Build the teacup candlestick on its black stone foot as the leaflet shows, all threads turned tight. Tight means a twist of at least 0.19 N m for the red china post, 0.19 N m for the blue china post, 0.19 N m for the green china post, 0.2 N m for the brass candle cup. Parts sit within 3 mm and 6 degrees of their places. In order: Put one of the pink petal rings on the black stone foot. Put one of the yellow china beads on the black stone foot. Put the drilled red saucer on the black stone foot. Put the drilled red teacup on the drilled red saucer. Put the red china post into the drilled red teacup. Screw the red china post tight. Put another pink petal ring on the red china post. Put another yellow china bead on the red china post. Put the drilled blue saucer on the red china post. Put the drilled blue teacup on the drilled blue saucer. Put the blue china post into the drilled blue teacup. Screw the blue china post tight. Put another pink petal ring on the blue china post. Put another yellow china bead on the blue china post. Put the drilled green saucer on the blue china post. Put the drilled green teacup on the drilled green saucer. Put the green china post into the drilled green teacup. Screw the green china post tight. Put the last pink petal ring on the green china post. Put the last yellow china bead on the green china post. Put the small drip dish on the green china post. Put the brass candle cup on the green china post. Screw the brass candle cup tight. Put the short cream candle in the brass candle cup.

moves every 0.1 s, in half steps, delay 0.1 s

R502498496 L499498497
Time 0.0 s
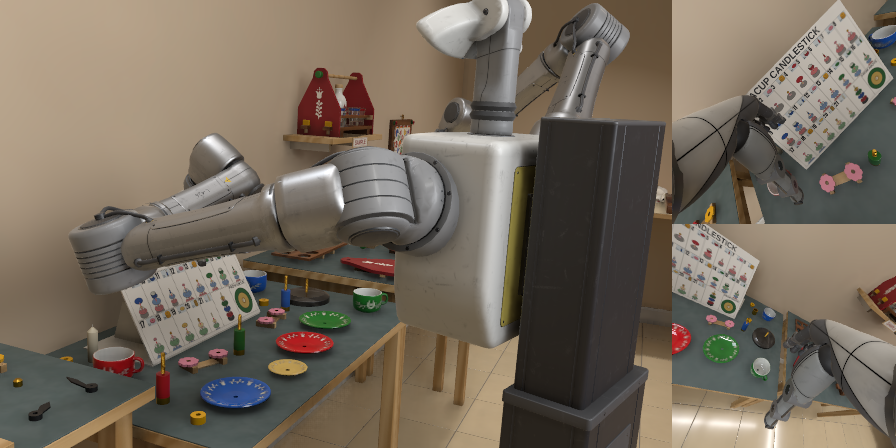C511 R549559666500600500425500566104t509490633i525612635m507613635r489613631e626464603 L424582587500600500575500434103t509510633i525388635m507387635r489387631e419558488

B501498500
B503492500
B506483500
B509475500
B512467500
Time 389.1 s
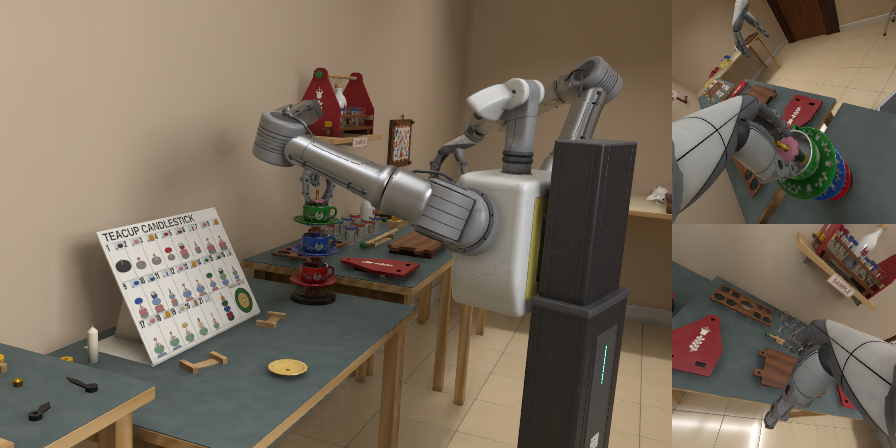C511 R589559778500600500424500565104t509490633i525612635m507613635r489613631e669482705 L488569716500600499421499439039t514478634i526423635m507421636r489454560e468523616

L500434496r500501506
L493434483502494501500r500501506e507468490
L482446464502486501500e495468466
L467462441500480500500r500501503e483474433
L454480418501476498500e474482410
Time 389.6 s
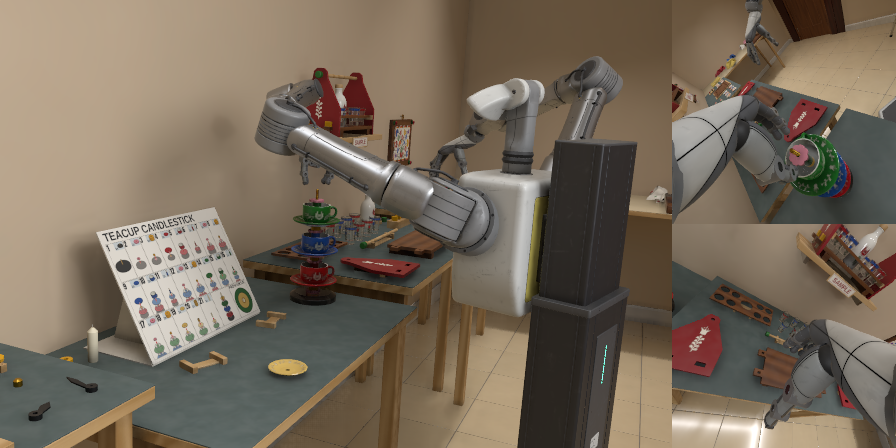C511 R590559778500600500424500565104t509490633i525612635m507613635r489613631e669482705 L486555713500600500424499435051t513483634i526416636m507415636r489456570e469516612

L448494404501474498500r500500501e471490393
L445502400500474500500e475496391
L445506400498476499500e481500396
L445510405498478499500e488504400
L441512405500478500500e494506402
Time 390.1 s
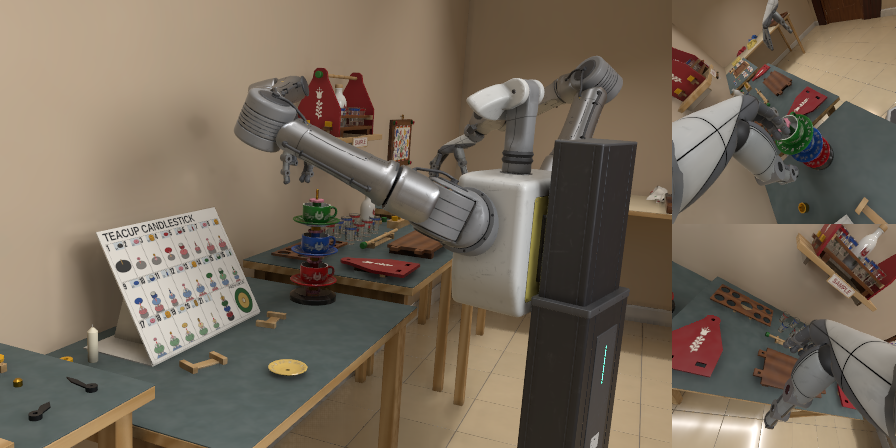C511 R589559778500600500424500565104t509490633i525612635m507613635r489613631e669482706 L473554689500600500441500419051t513483634i526416636m507415636r489456571e463513585

L438510405500476500500e499508405
L437508407498476499500e504508412
L436508411498478499500e507510420
L432506413500478500500e511512422
L430506413499478502500e513510430
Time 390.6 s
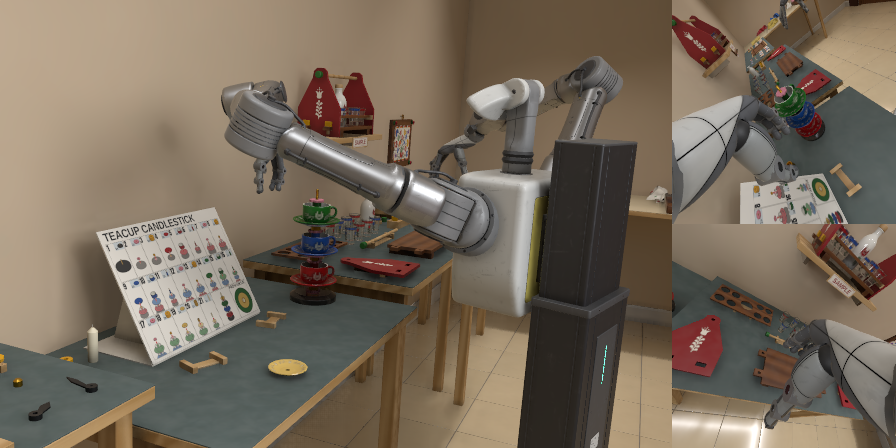C511 R589559778500600500424500565104t509490633i525612635m507613635r489613631e669482706 L456557665501600500459500409051t513483634i526416636m507415636r489456571e463515559

L429506414499478502500e515510436
L428506416500476500500e514512442
L427506418500476500500e515510449
L426506417497478501500
L425504419497478501500
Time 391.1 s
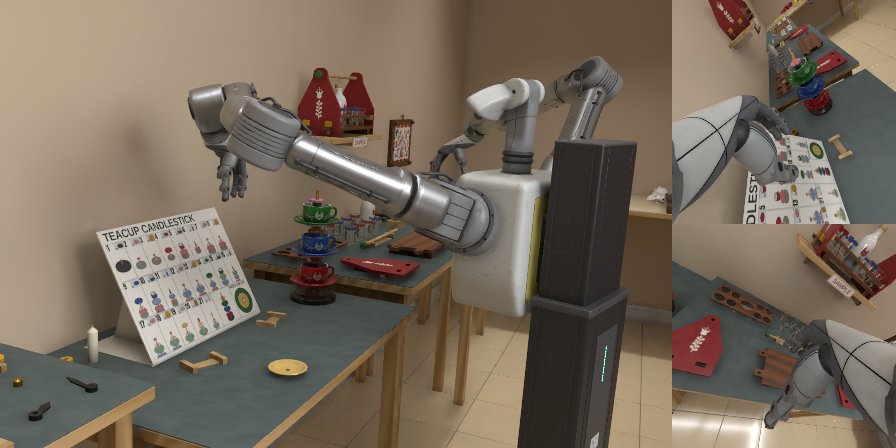C511 R589559778500600500424500565104t509490633i525612635m507613635r489613631e669482706 L437559643501600501480501402051t513483634i526416636m507415636r489456571e467517541

L425504419499478502500
L424504421499478502500
L424504421500478500500
L423504422500478500500e507502486
L422504424499480502500
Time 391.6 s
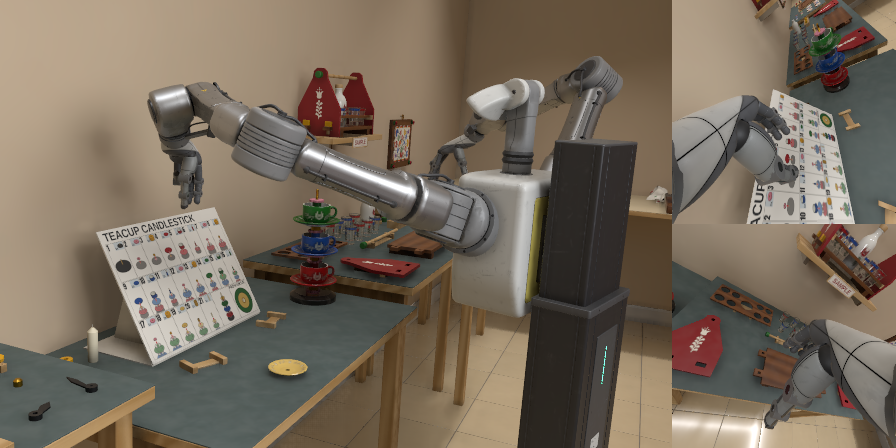C511 R589559778500600500424500565104t509490633i525612635m507613635r489613631e669482706 L416560622501600500500500400051t513483634i526416636m507415636r489456571e470521532

L422504424499480502500
L422506424499480502500
L422506424499482502500
L421508426499486502500
L418510431499488502500e477508540
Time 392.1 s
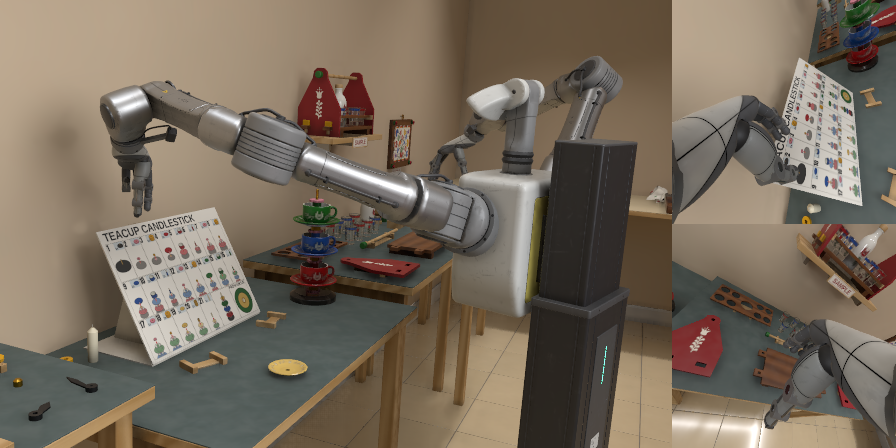C511 R589559778500600500424500565104t509490633i525612635m507613635r489613631e669482706 L395562602501600501518501402051t513483634i526416636m507415636r489456571e470523531

L417510437499492502500e468508562
L426518447499494502500
L436536458497496501500
L449558467497494501500
L462580478499490502500
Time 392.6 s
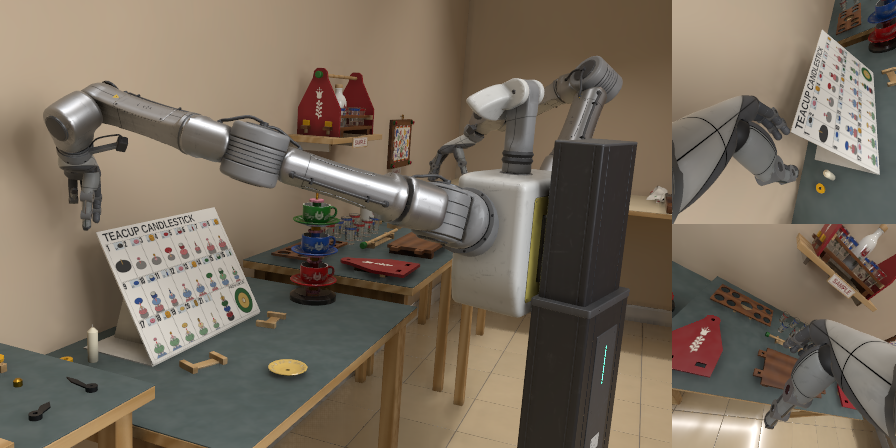C511 R589559778500600500424500565104t509490633i525612635m507613635r489613631e669482706 L374568586501600501525501403051t513483634i526416636m507415636r489456571e462527546

L472594484498486504500
L480602486499484502500
L488606489499484502500e496540487
L491608495499482502500e498534486
L495584497499486502500
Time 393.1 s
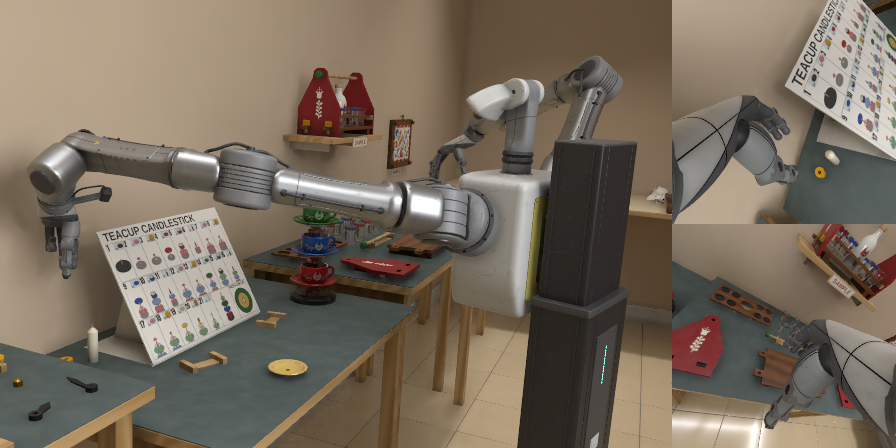C511 R589559778500600500424500565104t509490633i525612635m507613635r489613631e669482706 L367593581500600500537500407051t513483634i526416636m507415636r489456571e459538548

L501540498
hold
hold
hold
hold
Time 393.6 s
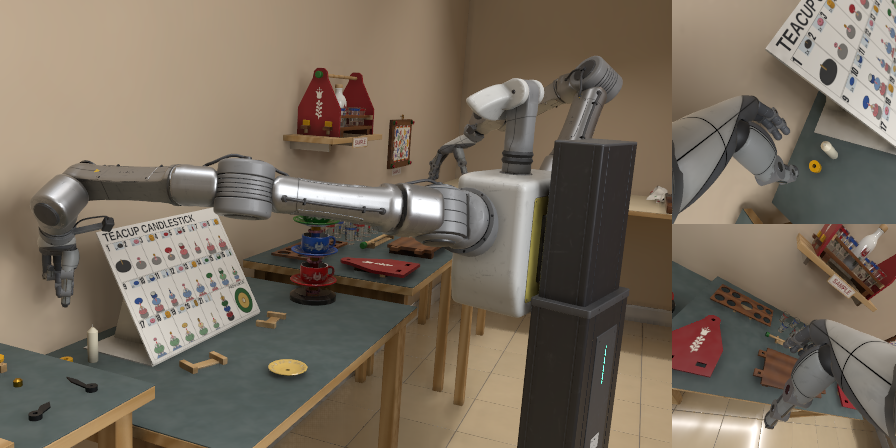C511 R589559778500600500424500565104t509490633i525612635m507613635r489613631e669482706 L366604581500600500542500409051t513483634i526416636m507415636r489456571e459542545

L502498501
L503496504
L504496505
hold
hold
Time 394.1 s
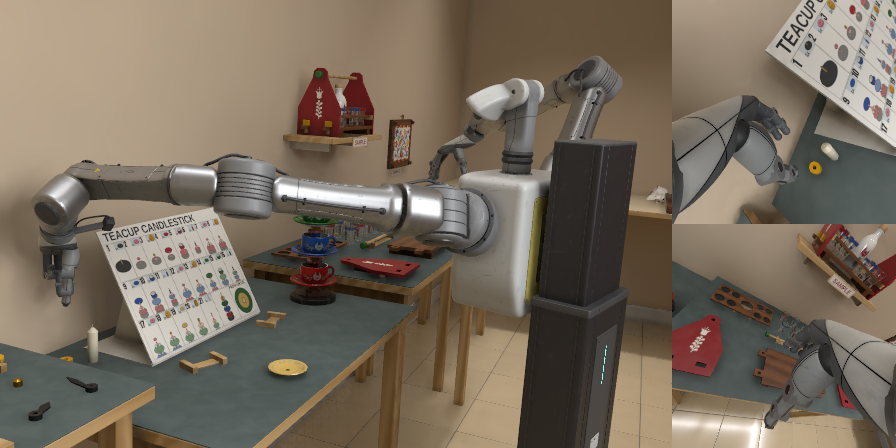C511 R589559778500600500424500565104t509490633i525612635m507613635r489613631e669482706 L366604581500600500542500409051t513483634i526416636m507415636r489456571e459541545

L503504499500498500500
L501542498500492500500
L499584497500486500500
L498602499500484500500
L500596500502484501500
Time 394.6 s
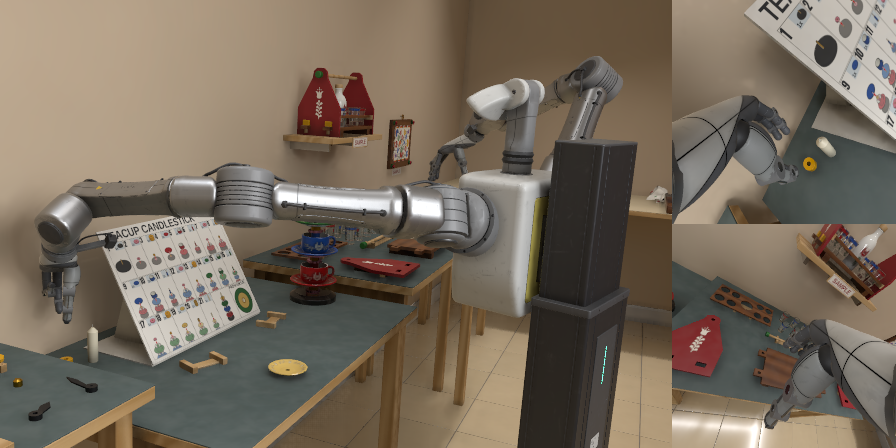C511 R589559778500600500424500565104t509490633i525612635m507613635r489613631e669482706 L365616581500600500549500413051t513483634i526416636m507415636r489456571e459545545

L503572499501488503500e498526504
L504546497499492502500
L503518499
L503506499500498500500
L502498501
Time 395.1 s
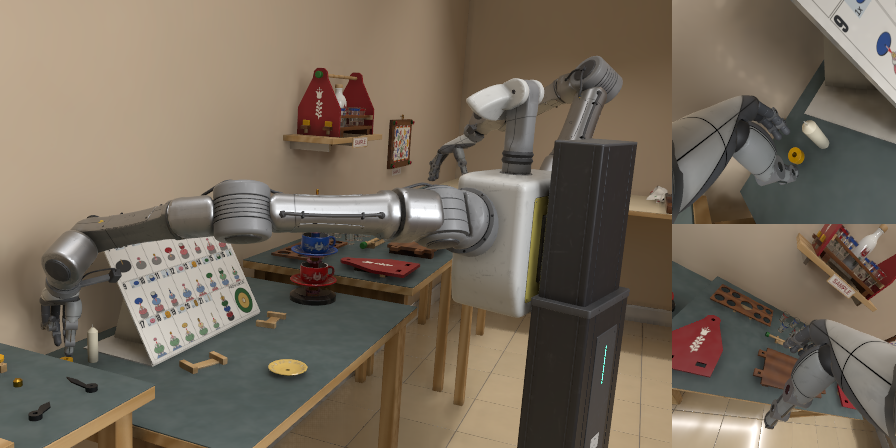C511 R589559778500600500424500565104t509490633i525612635m507613635r489613631e669482706 L365630581500600500555500417051t513483634i526416636m507415636r489456571e458552545

hold
Lt500498500i500502500m500502500
L503504499t501495500i500505500m500505500
L503514499t501495500i500505500m500505500
L503520499t501495500i500505500m500505500
L501522498t501496500i500505500m500506500
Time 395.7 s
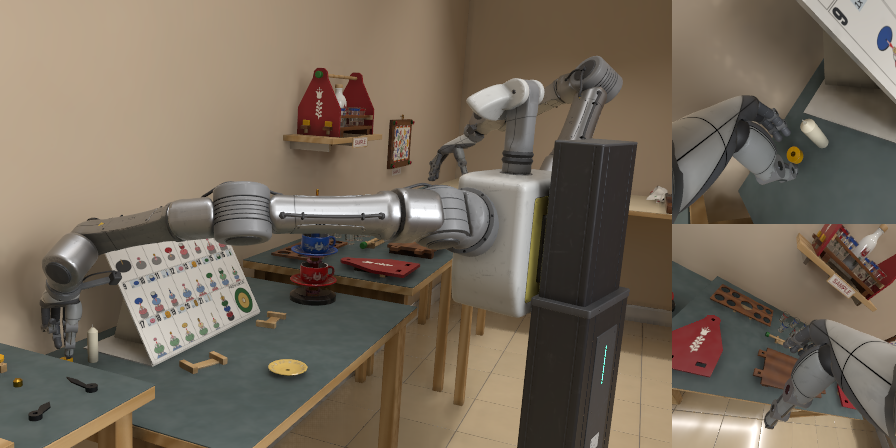C511 R589559778500600500424500565104t509490633i525612635m507613635r489613631e669482706 L365632581500600500556500417043t514479634i526420636m507420636r489456571e458553545

L503522499t501496500i500505500m500505500
L503518499t501496500i500506500m500506500
L503508499t501496500i500506500m500506500
Lt501496500i500506500m500506500
Lt501496500i500506500m500506500
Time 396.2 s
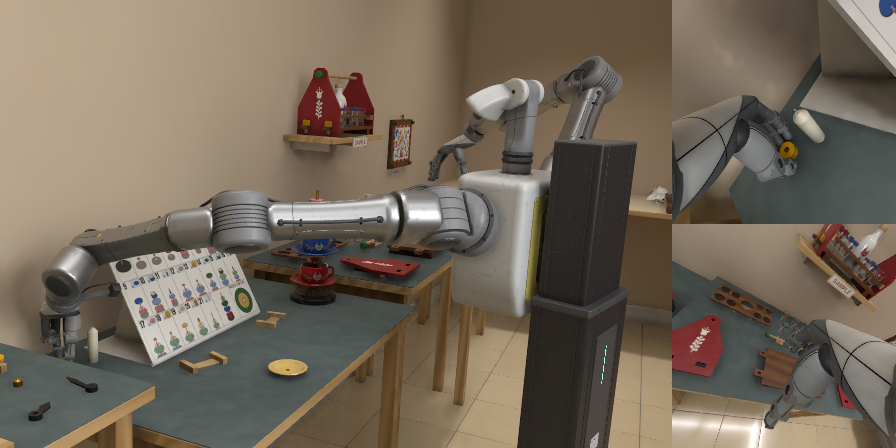C511 R589559778500600500424500565104t509490633i525612635m507613635r489613631e669482706 L365637581500600500556500417029t515473634i526428636m507428636r489456571e458557547

Lt501496500i500506500m500506500
Lt501496500i500506500m500506500
Lt500501500i500506500m500500499
hold
Lt501491498i499503499m499505498r500500499
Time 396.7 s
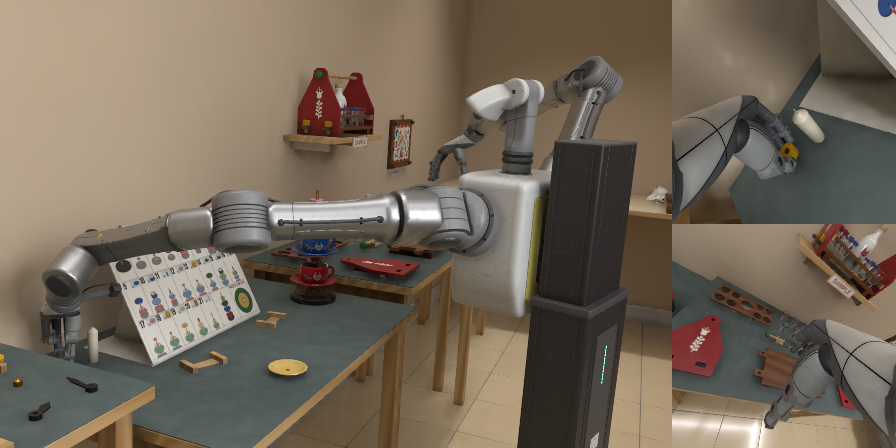C511 R589559778500600500424500565104t509490633i525612635m507613635r489613631e669482706 L365637581500600500556500417020t515471635i526436636m507434636r489456571e458557547

Lt502483496i498504498m499509498r500500497
Lt502486497i499503498m500507498
Lt501486497i499505498r500500497
Lt501486497i499506498m500507497r500500497
L502496501t501486496r500500497
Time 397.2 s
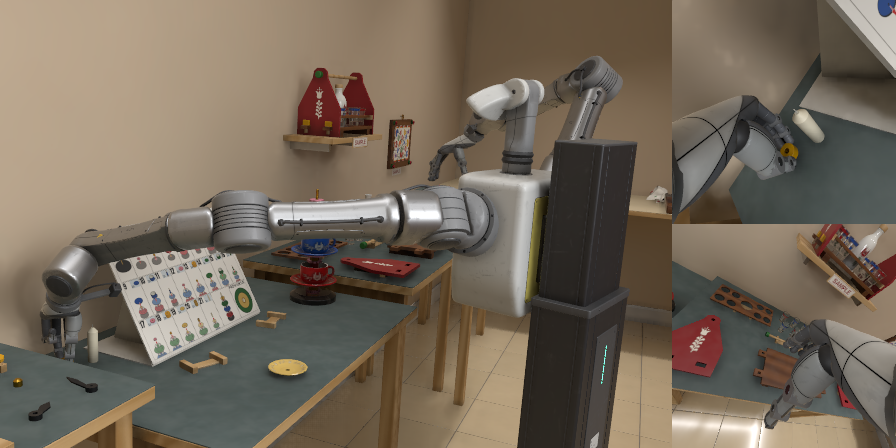C511 R589559778500600500424500565104t509490633i525612635m507613635r489613631e669482706 L365637581500600500556500417018t515470634i526437635m507435636r489456568e458557547

L503480499t501485496m499508497r500500497
L503456499t501485496r500499497
L503426499t501485496r500499497
L504404505t501485496r500499497e508442488
L506390505t501485496i498507498
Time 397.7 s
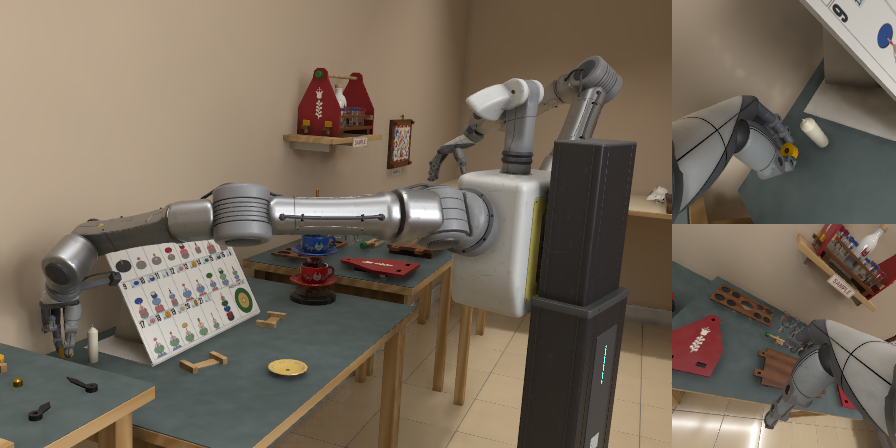C511 R589559778500600500424500565104t509490633i525612635m507613635r489613631e669482706 L365629581500600500556500417018t515470634i526436636m506434636r489455563e458552544

L508384506500498500500t501484495m500509496r500499498
L510384507t501484495
L512386511500498500500t501484496r500498499
L514386516501496498500t501482495i499508497m499510496e514450494
L517388520501496498500t501482495e514450498
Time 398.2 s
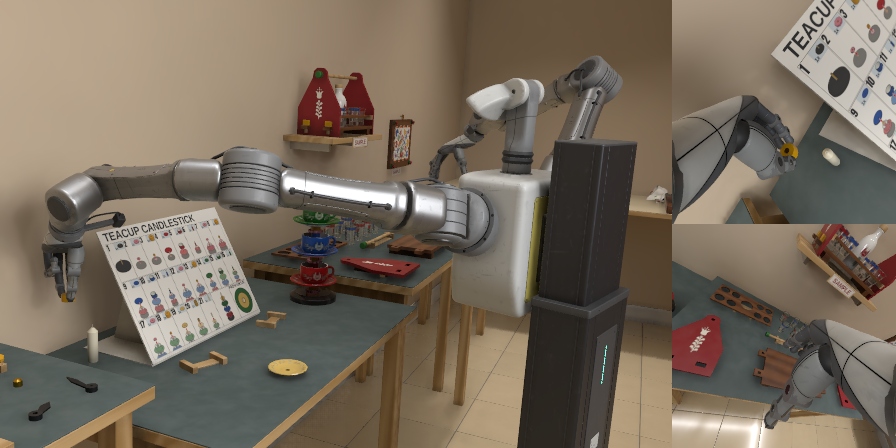C511 R589559778500600500424500565104t509490633i525612635m507613635r489613631e669482706 L367600583499600500557500418018t515470634i525436636m507434636r489454560e462536538

L521390524500494500500t501482495
L526394529500494500500t501482495
L530404533500492500500t501482495
L534416540500492500500t501482495
L545426552500488500500t501482495
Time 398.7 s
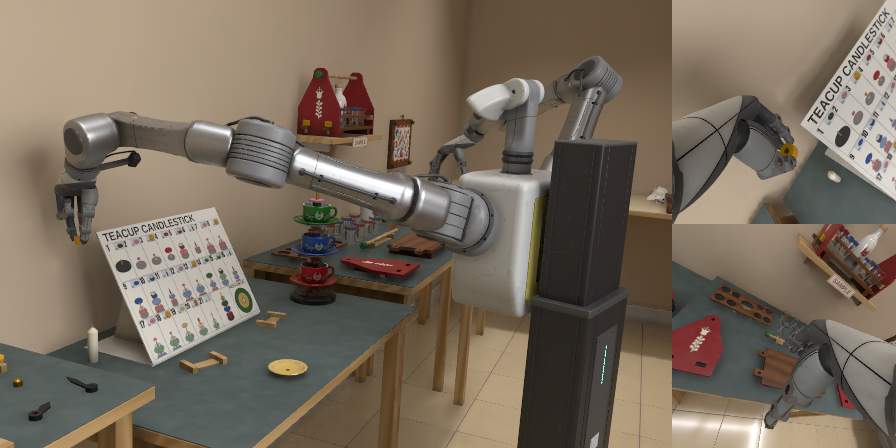C511 R589559778500600500424500565104t509490633i525612635m507613635r489613631e669482706 L372572589499600500562500421017t515470634i526437635m506435636r489453560e467524535

L554434566500486500500t500482495
L564454578500484500500t500482495e513474496
L569474585501482498500t500482495e509478500
L572490588501482498500t500482495m500510495e504484506
L572500588500482500500t500482495e498488513
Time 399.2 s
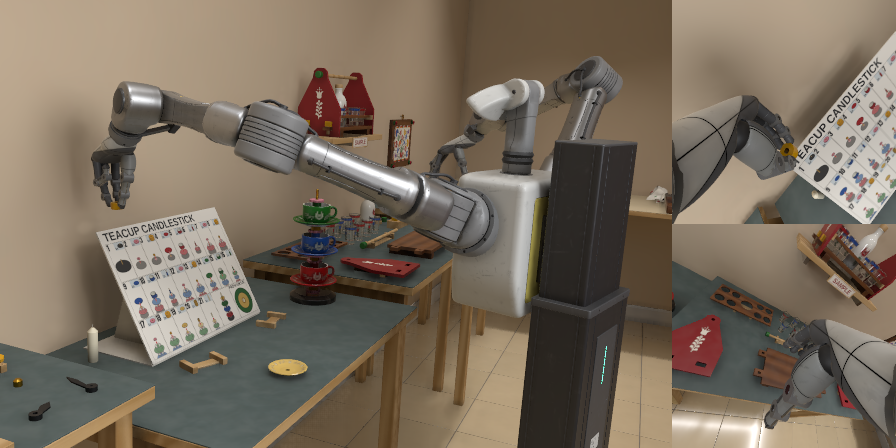C511 R589559778500600500424500565104t509490633i525612635m507613635r489613631e669482706 L386559607499600500572500430017t515470634i526437635m506435636r489453560e471518533

L573504587500486500500t500482495e494490520
L574504587503490499500t500482495m500510496e491490527
L574504587503494499500t500482495e490488533
L573504585501498498500t500482495
L573506585501504498500t500482495
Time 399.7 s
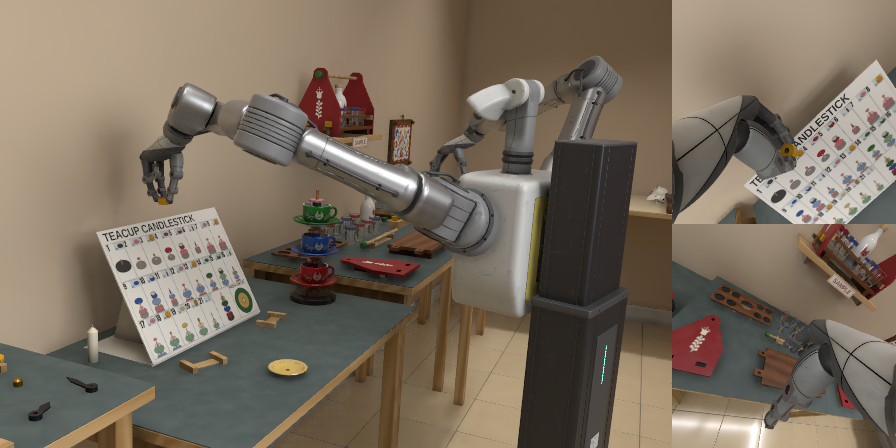C511 R589559778500600500424500565104t509490633i525612635m507613635r489613631e669482706 L405559631499600500579501439017t515470634i526437635m506435635r489453560e470514537

L575504586501512498500t500482495
L576504584500520500500t500482495
L577504582500524500500t500482495e489488548
L578502580501524498500t499482495e491484552
L579498579501522498500t499482495e492486554
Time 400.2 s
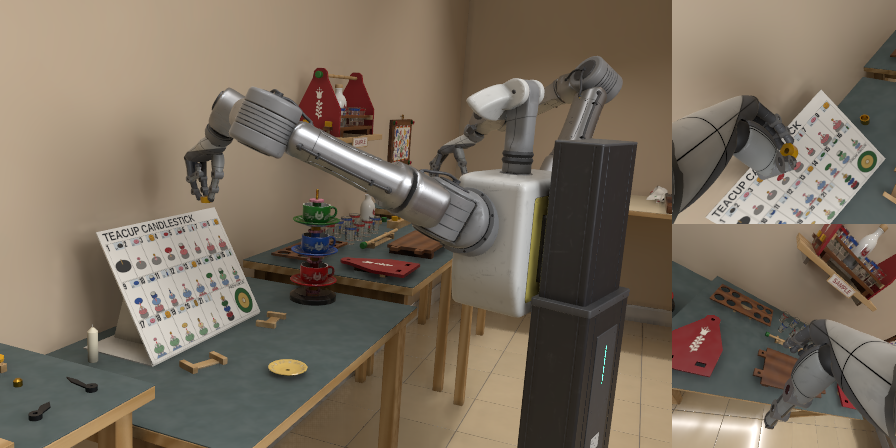C511 R589559778500600500424500565104t509490633i525612635m507613635r489613631e669482706 L425561653499600499571500430017t515470634i526437635m506435635r489453560e467512549

L579496579500518500500t499482495e492488559
L579494579502512501500t499482495e494486564
L581490579503510499500t499482495e496484570
L582490578501508498500t499482495e498484573
L580490577501506498500t499482495e503484578
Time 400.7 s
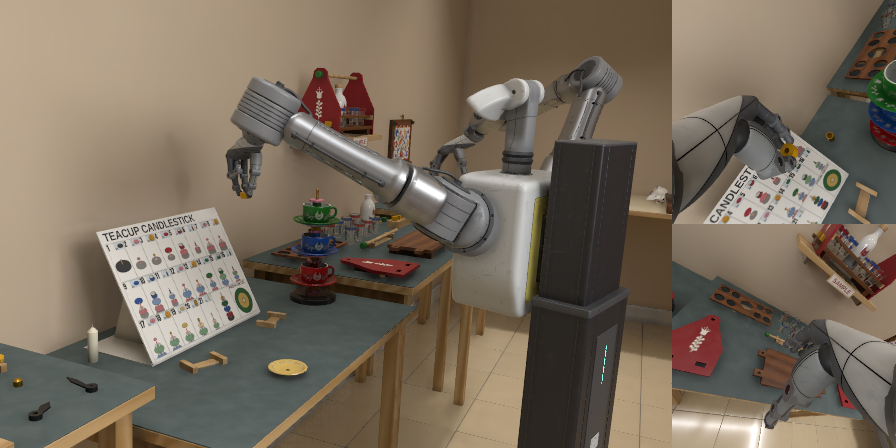C511 R589559778500600500424500565104t509490633i525612635m507613635r489613631e669482706 L446560675499600500560500420017t515470634i526437635m506435635r489453560e465508564

L580490577500504500500t499482495e508484581
L582488578t499482495e513482585
L582488578502502501500t499482495m500511495e517482585
L580488577t499482495e522484585
L579488574503502499500t499482495e525488587
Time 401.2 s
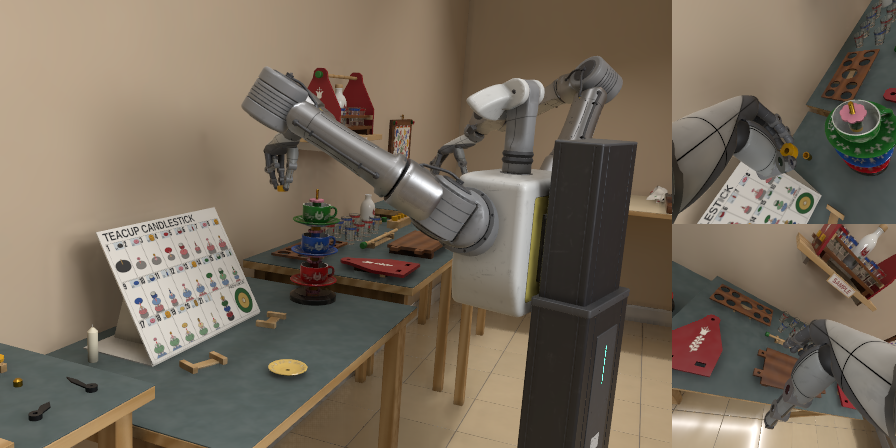C511 R589559778500600500424500565104t509490633i525612635m507613635r489613631e669482705 L467558696500600499557500418017t515470634i526437635m507435635r489453560e468502586

L576490570501502498500t499483495e529490584
L570494565500502500500t499483495e530492578
L553500550502502501500t499482495
L535502532t499482495i498507498
L516502513t499482495
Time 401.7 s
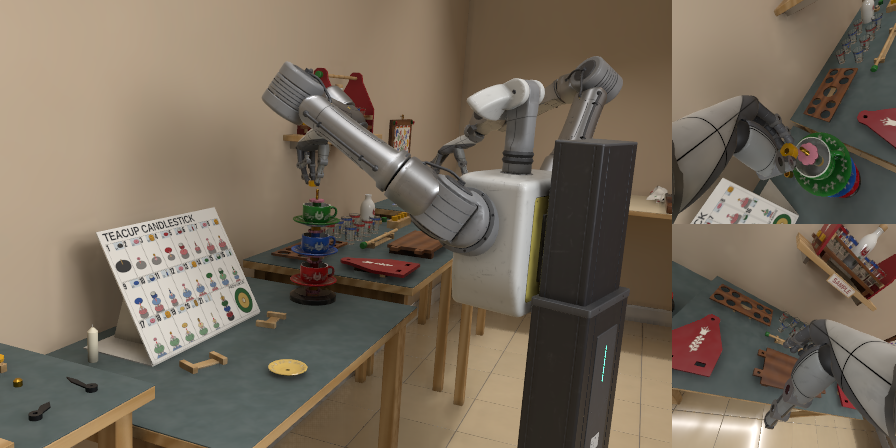C511 R590559778500600500424500565104t509490633i525612635m507613635r489613631e669482705 L486557715500600499556500417017t515470634i526437635m507435635r489453560e475499606

Lt499482495
Lt498482495
Lt498482495
L501498498t498482495
Lt498482495
